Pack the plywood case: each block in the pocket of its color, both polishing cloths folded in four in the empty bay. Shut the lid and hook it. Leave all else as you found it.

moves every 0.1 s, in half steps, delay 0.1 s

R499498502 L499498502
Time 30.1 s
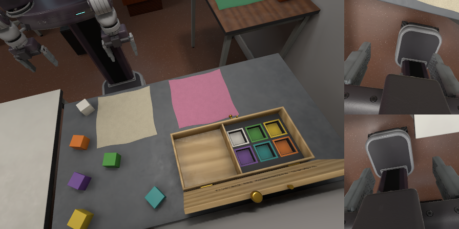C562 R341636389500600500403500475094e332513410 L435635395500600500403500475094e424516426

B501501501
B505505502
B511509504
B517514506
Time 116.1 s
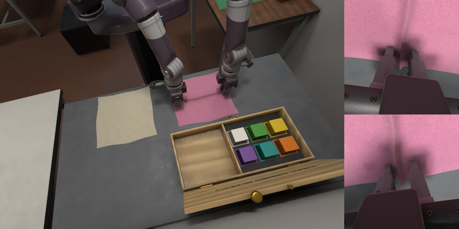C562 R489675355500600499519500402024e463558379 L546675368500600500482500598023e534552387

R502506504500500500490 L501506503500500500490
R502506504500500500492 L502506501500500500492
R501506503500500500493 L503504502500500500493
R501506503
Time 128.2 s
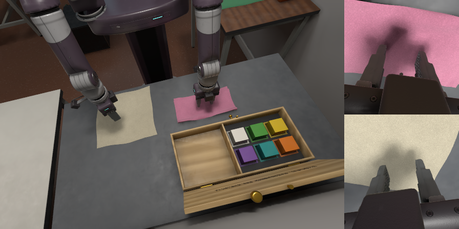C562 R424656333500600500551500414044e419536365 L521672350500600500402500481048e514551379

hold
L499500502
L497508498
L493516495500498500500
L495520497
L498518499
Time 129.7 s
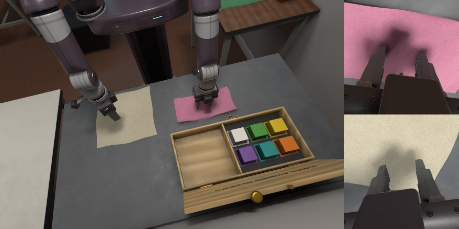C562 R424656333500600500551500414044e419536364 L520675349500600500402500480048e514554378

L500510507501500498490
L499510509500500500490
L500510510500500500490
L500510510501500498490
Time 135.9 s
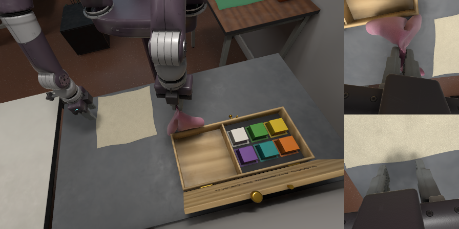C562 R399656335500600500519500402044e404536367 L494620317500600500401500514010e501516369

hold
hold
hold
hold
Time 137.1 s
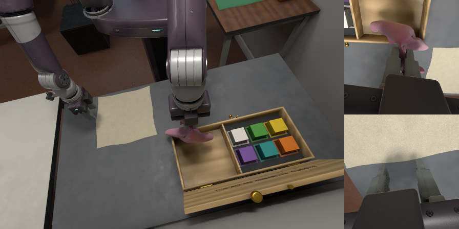C562 R399656335500600500519500402044e404536368 L506619296501600495401500486010e506524358

L512544455500484500500
L491554472502492501500
L475554483
L465550491500500500500
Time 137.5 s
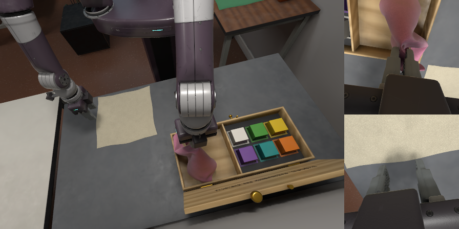C562 R399656335500600500519500402044e404536368 L505631289501600497402500479010e506536350

L465548495
L485548497502500501500
L508552498503500502500
L529552503503500502500
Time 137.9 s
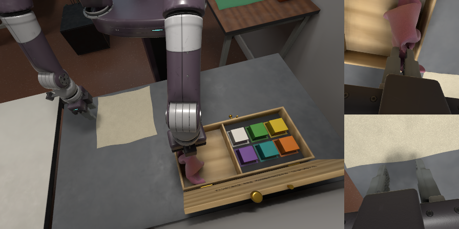C562 R399656336500600500519500402044e404536368 L502642287501600499402500479010e504546346

L541548507502500501500
L548546509
L548546511
L547544513
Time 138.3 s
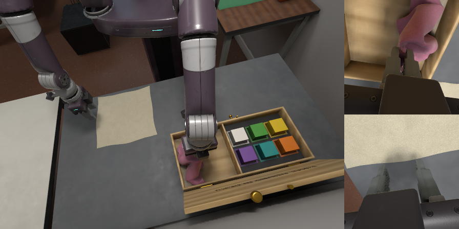C562 R399656336500600500519500402044e404536368 L512653289500600500402500479010e510552344

L547544513
L545540512
L543538512
L539536510
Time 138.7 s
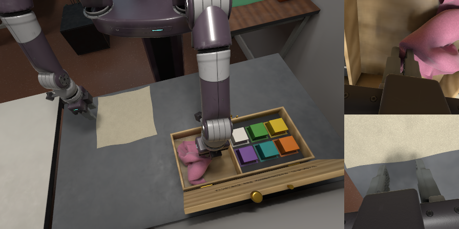C562 R399656336500600500519500402044e404536368 L522663291500600500402500479010e516559343

L538532509
L535530509
L528526509500500500520
L517512507
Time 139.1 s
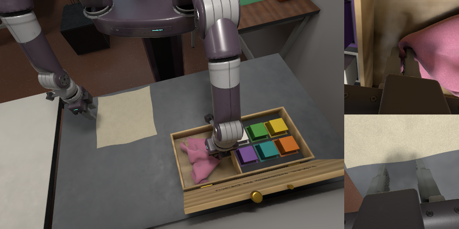C562 R399656336500600500519500402044e404536368 L529670293500600500402500479027e520564343

L508498503
L502478501
L498460503
L498438503
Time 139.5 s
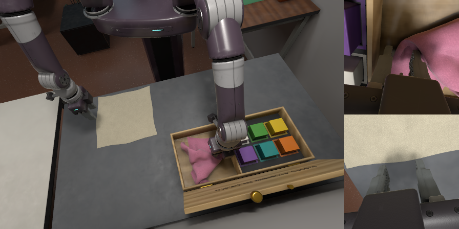C562 R399656335500600500519500402044e404536368 L530666293500600500402500479030e521561343

L498418503
L497410501
L497410501
L497428501
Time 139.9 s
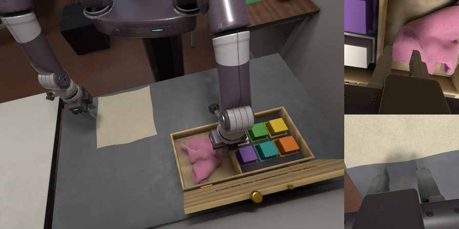C562 R399656336500600500519500402044e404536368 L530648293500600499402500479030e520547347

L497452501
L499474502
hold
hold
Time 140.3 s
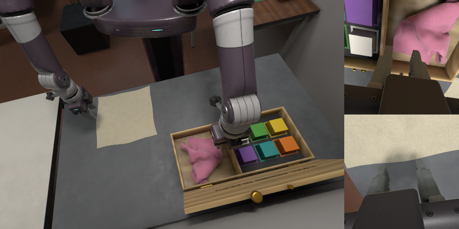C562 R399656336500600500519500402044e404536367 L530642293500600500402500479030e520543348

hold
L486504513
L470510523500500500503
L451514532
L437518539500500500504
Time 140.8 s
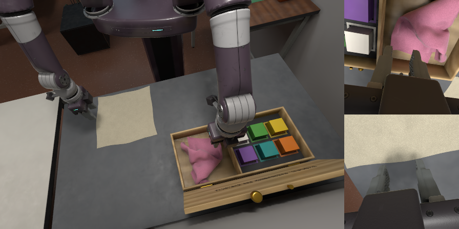C562 R399656336500600500519500402044e404536368 L525644296500600500402500479033e516541349

L426524544
L428528545
L446540536
L467552523
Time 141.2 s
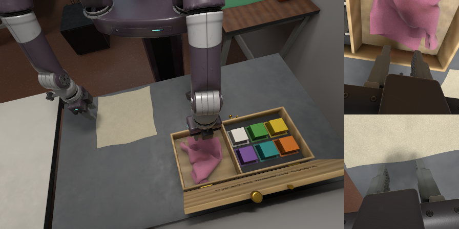C562 R399656336500600500519500402044e404536367 L510650304500600500402500479035e508541350

L485554514
L496550509
L498546506
L499540504
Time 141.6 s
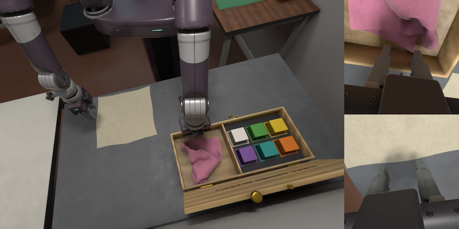C562 R399656335500600500519500402044e404536368 L507662307500600501402500479035e507549347

L501532503
L501528503
L501516503
hold
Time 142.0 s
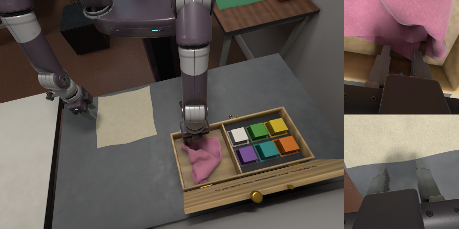C562 R399656336500600500519500402044e404536368 L507670307500600500402500479035e507554346

hold
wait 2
L500498500
L500502500
L500510500
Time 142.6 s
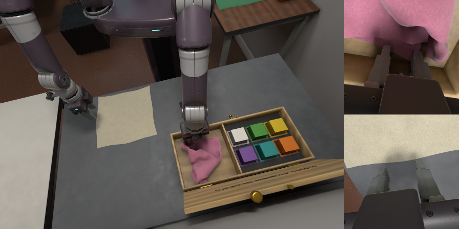C562 R399656336500600500519500402044e404536368 L507670307500600500402500479035e507554346

L500516500
L500516500
L499512502
hold
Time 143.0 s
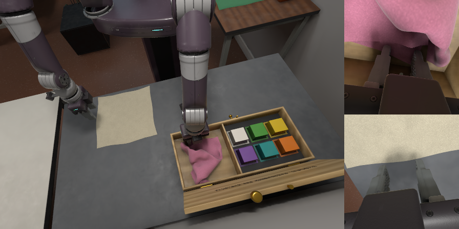C562 R399656336500600500519500402044e404536367 L507672307500600500402500479035e507556345

L501508503
hold
L501506503
hold
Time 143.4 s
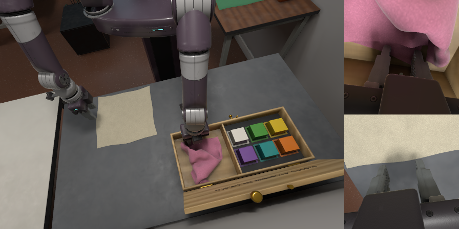C562 R399656336500600500519500402044e404536367 L507672307500600500402500479035e507556345

L501506506
hold
L501506506500500500492
L502506504
L504506505502500501490
hold
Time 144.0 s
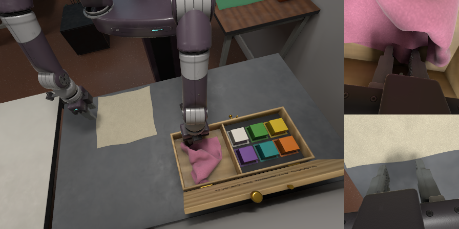C562 R399656336500600500519500402044e404536367 L507672307500600499402499479018e507556345

L505506506501500498492
hold
L504506505500500500495
L505506506
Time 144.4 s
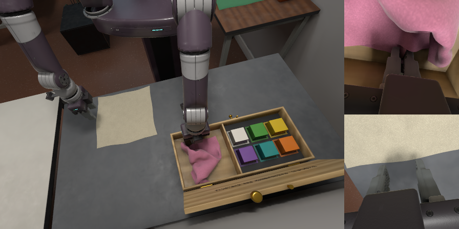C562 R399656336500600500519500402044e404536367 L507672307500600500402500479002e507556345

hold
L504506505
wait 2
L501498503
L502494504
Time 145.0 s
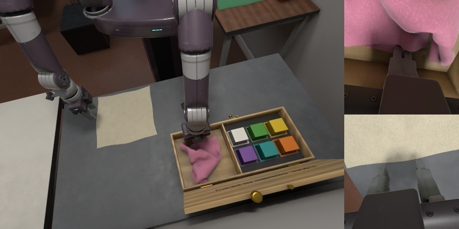C562 R399656336500600500519500402044e404536367 L508672307500600499402500479002e508556345

L501480503
L499460502
L496440502
L497430501503498499500
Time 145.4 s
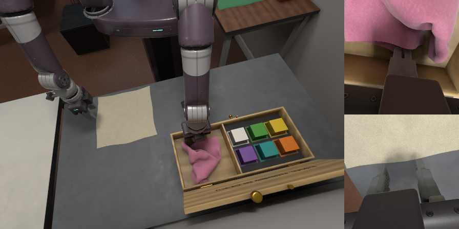C562 R399656335500600500519500402044e404536368 L508666307500600499402500479002e507549347

L497424501
L497422501
L497418501498500499500
L496414502
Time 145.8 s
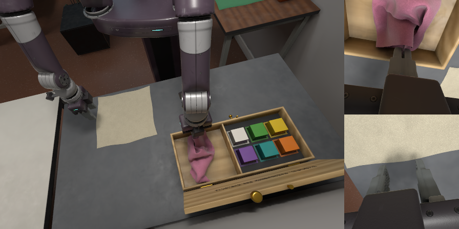C562 R399656336500600500519500402044e404536368 L507649307500600500402500478002e507536353

L494410505497500498500
L494408505496500499500
L492406504496500499500
L493408507496500499500
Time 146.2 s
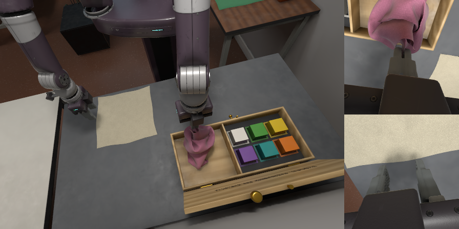C562 R399656336500600500519500402044e404536367 L506629308501600496402500478002e506523362

L492410509494500498500
L488408511494500498500
L484414520494500498500
L478420528492500497500
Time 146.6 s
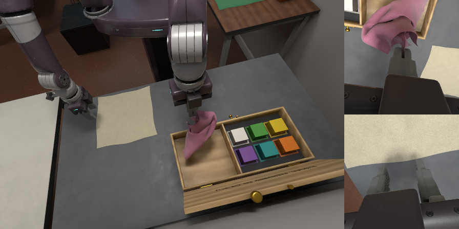C562 R399656336500600500519500402044e404536367 L504610310502600491402500479002e505511374

L471428536492500497500
L464434541491500499500
L461442549491500499500
L461448553491500499500
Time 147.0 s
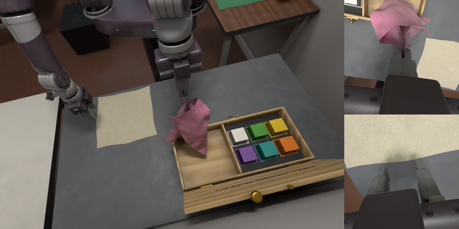C562 R399656336500600500519500402044e404536367 L497594318504599484402500479002e503503389

L459448552491500499500
L459448552491500499500
Re499500502 L459450552491500499500e504476561
L461452549491500499500
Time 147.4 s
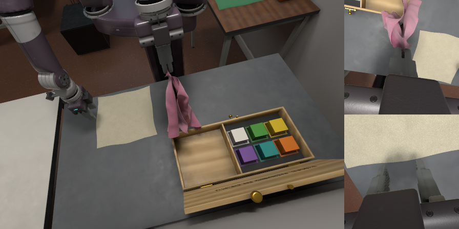C562 R399656336500600500519500402044e404536368 L488583329506597476402500478002e503497405

L467458540493502500500
L476470532496502499500
L489484516
L497494505500500500500
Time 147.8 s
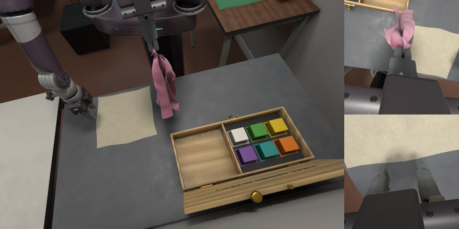C562 R399656336500600500519500402044e404537367 L481576337507595471402501479002e505496412

hold
hold
hold
hold
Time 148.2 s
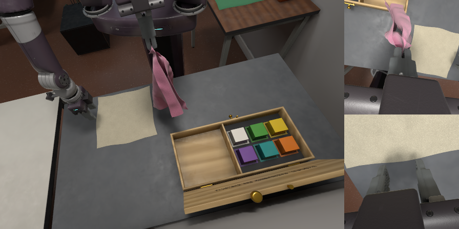C562 R399656336500600500519500402044e404536368 L481576337507595471402501479002e505496412

hold
hold
hold
hold
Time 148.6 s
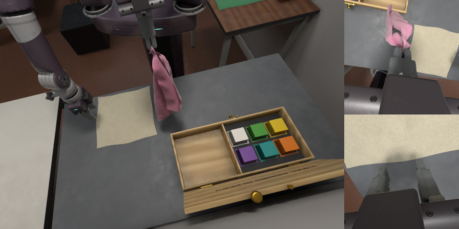C562 R399656336500600500519500402044e404536368 L481576337507595471402501479002e505496412

hold
hold
hold
hold
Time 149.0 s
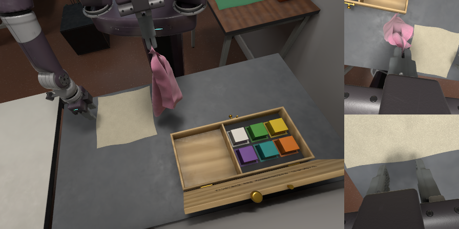C562 R399656336500600500519500402044e404536368 L481576337507595471402501479002e505496412

hold
hold
hold
hold
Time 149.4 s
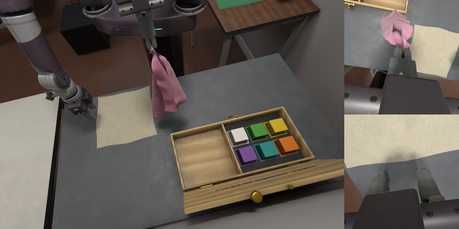C562 R399656336500600500519500402044e404536368 L481576337507595471402501479002e505496412

hold
hold
hold
hold
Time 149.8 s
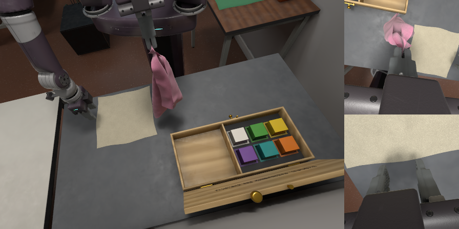C562 R399656336500600500519500402044e404536368 L481576337507595471402501479002e505496412

hold
hold
hold
hold
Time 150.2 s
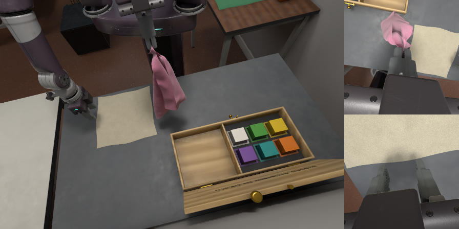C562 R399656336500600500519500402044e404536368 L481576337507595471402501479002e505496412

hold
hold
hold
hold
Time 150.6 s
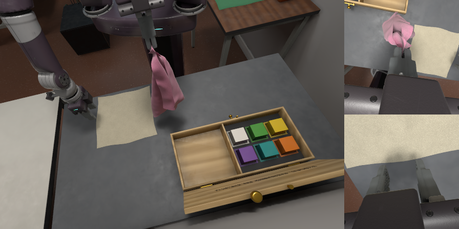C562 R399656336500600500519500402044e404536368 L481576337507595471402501479002e505496412

hold
hold
hold
hold
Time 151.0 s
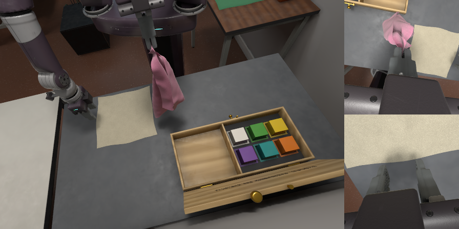C562 R399656336500600500519500402044e404536368 L481576337507595471402501479002e505496412

hold
hold
hold
hold
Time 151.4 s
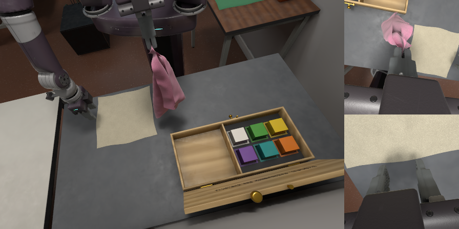C562 R399656336500600500519500402044e404536368 L481576337507595471402501479002e505496412

hold
hold
hold
hold
